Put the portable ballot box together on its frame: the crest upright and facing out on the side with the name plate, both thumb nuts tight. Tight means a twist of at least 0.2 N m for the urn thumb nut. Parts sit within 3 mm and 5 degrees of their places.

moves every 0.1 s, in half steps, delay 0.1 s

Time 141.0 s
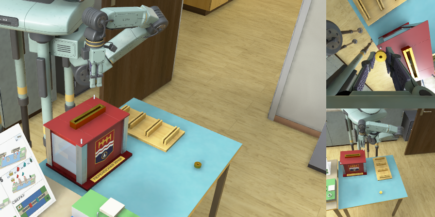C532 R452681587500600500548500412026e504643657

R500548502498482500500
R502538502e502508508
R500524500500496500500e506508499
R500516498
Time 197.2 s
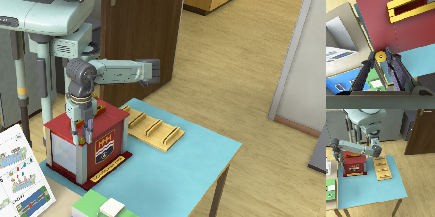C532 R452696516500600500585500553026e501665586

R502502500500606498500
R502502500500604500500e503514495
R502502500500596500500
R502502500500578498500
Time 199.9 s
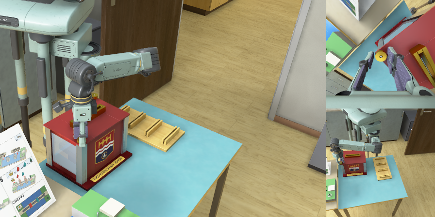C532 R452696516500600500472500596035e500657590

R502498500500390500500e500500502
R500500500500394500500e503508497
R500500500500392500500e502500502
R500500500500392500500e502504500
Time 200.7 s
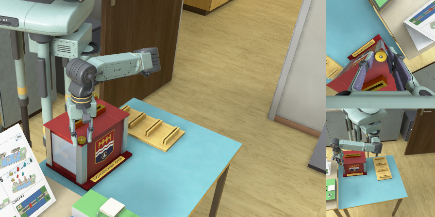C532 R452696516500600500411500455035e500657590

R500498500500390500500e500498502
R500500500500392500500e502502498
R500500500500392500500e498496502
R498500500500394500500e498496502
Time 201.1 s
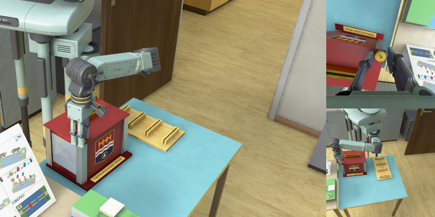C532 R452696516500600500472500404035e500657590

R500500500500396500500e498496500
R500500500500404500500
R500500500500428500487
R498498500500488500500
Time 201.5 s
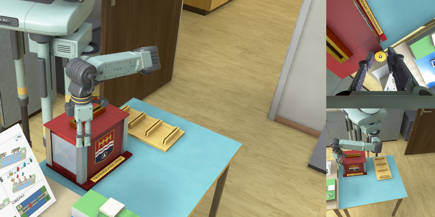C532 R452696516500600500548500412035e499655591

R500500500500548500500e508522490
R502502500500586500500
R502502500500602500500
R502502500500608500500
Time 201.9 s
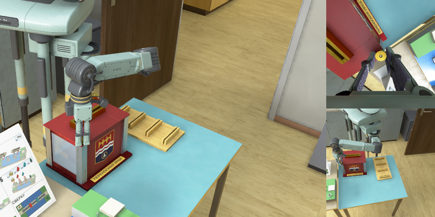C532 R452696516500600500527500404027e500657589

R502502500500610500495e508540482
R502502500500610500500
R502502500500610500500
R502502498500608500500e500504498
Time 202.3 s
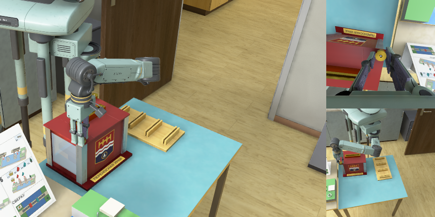C532 R452696517500600500448500415026e502665586

R502502498500610500500
R502502498500610500500e501494504
R502502498500608500500
R502502498498608500500e500498502
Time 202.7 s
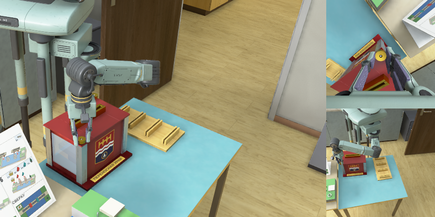C532 R452696517500600500402500481026e501666585

R502502498498610500500e498494502
R500502498500610500500
R500502498500608500500e500498500
R500502498500606500500
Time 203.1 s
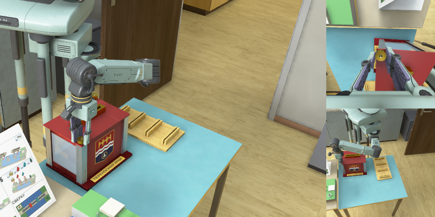C532 R452696516500600500414500551026e502666585

R500502498500608500500e498494502
R500502498500608500500
R500502498500608500500e500500502
R500502500500606500500e501496504
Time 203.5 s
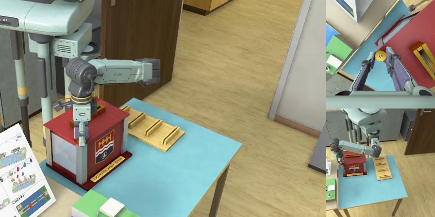C532 R452696516500600500489500599026e501666585

R500502500500606500500e502502500
R500502500500608500500e500498502
R500502500500610500500
R500502500500610500500e500498502
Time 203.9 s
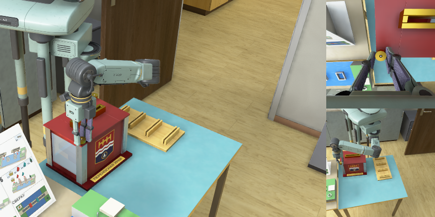C532 R452696516500600500556500583026e501665585

R500502500500608500500
R500502500500608500500e503514495
R500502500500608500500e502506498
R500502500500596500500e501496504
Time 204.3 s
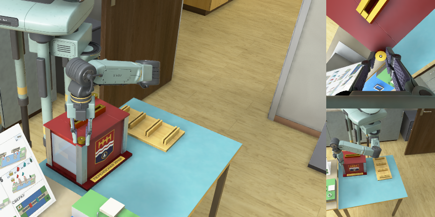C532 R452696516500600500600500504026e502667585

R500502500500576500500
R502502500500542500500
R502502500500514500500
hold
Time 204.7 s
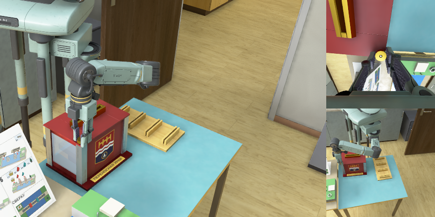C532 R452696516500600500588500452026e502667584

hold
R502502500500468500510
R502502500500434500509
R500502500500412500500
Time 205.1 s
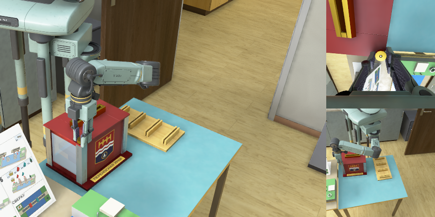C532 R452696516500600500588500453026e502667585

R498498500500398500500
R500498500500390500500
R500500500500394500500
R500500500498394500500
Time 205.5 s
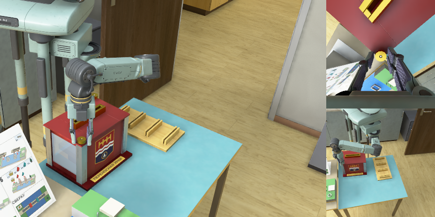C532 R452696516500600500598500521035e501661588

R500500500498392500500e496482509
R500500500500392500500e498496502
R500500498500392500500e501506496
R500500500500394500500
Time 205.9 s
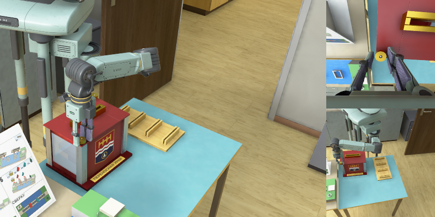C532 R452696516500600500542500591035e500657590

R500500500500392500500e500498502
R500500500498392500500e502504500
R500500500498390500500e504508499
R502500502500394500500e500500502
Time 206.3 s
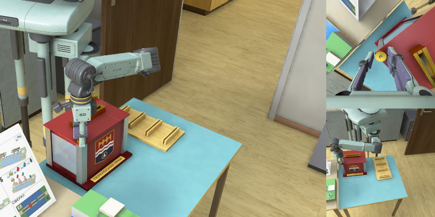C532 R452696516500600500472500596035e500657590

R500500500500392502500e500502500
R500500500500390500500e500500500
R500500500500390500500e502502498
R500500500500392500500e500498502
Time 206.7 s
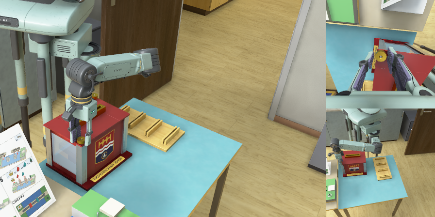C532 R452696516500600500410500545035e500657590

R500500500500392500500e500502500
R500500500500392500500e500498502
R500500500500392500500e502502500
R500500502500394500500e500498502
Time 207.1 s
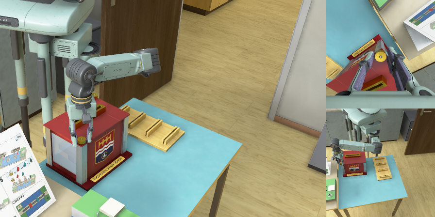C532 R452696516500600500411500454035e500657590

R500500500500392500500e500502500
R500500500500390500500e498498500
R500500500500392500500e500502500
R500500500500392500500
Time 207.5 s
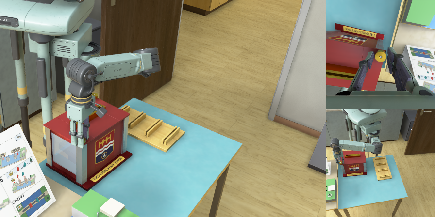C532 R452696516500600500473500404035e500657590

R498500500500394500500e492476512
R498498500500404500500e495484507
R500500500500428500487e502504500
R502502500500486500500
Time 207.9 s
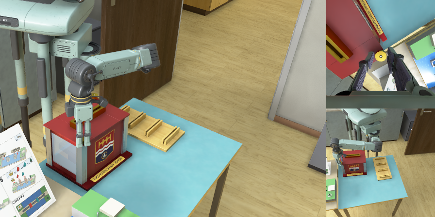C532 R452696517500600500548500412035e499654591

R500500500500548500500
R500498500500586500500e511534483
R500500500500602500500
R500500500500610500500
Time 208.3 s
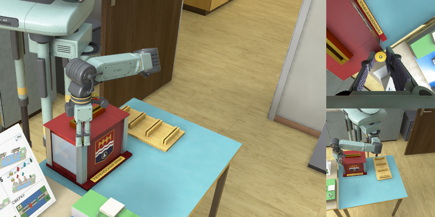C532 R452697516500600500537500407027e500659589

R500500500500608500494
R500500500500610500500
R500500500500606500500e501510496
R500500502500606500500
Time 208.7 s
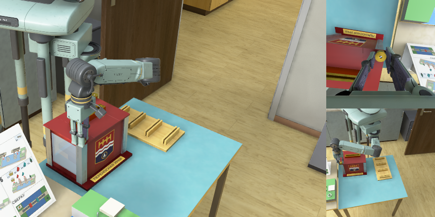C532 R452697516500600500448500415026e502665586

R500500502500608500500e500500500
R500500502502608500500e498494502
R500500502502608500500
R502500502502606500500e500498500
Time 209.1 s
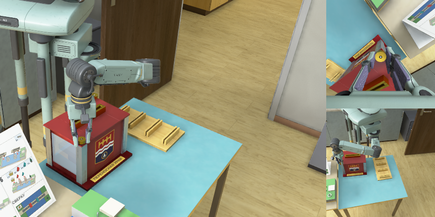C532 R452697516500600499402500480026e502666586

R502500502500610500500
R502500502500608498500e498494502
R502500500500608498500
R502500502500608498500e498496500
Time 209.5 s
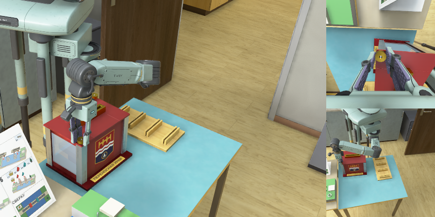C532 R452697516500600500418500558026e502666586

R500500500500486500500e500496502
hold
hold
hold
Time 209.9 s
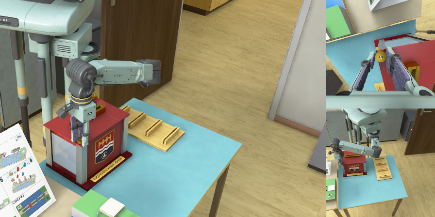C532 R452697516500600499430500571027e502666585

hold
R500498500500514500490
R498498500500530500500
R500498500500542500500e497488505
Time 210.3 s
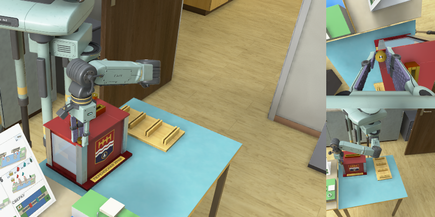C532 R452697516499600500431500572026e502667585

R500498500500550500500
R500498502500548498500
R502498500500540498500
R502498500500524500500
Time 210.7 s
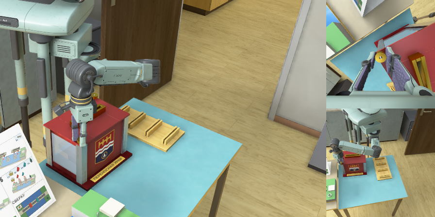C532 R451697516499600500457500590026e502666585

R502498500500512500500
hold
hold
R500500500500500500500
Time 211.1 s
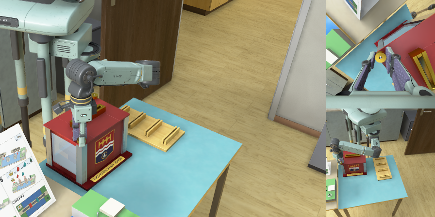C532 R451697516499600500465500594026e502667585

hold
hold
hold
R500500500500500500514
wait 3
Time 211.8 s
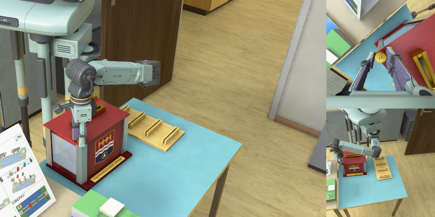C532 R451697516499600500465500594029e502667585

hold
hold
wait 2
R502480500500504500500
R502456500
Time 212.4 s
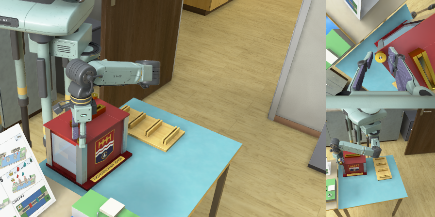C532 R451697516499600500466500594040e502667585

R500436500
R500426500
R500438500
R500462500
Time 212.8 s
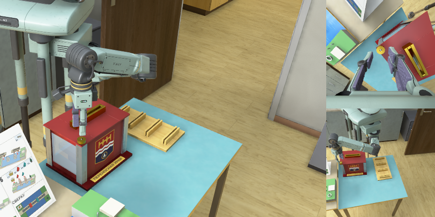C532 R452682516499600500467500594040e498661585

R500486500
R500496500
hold
hold
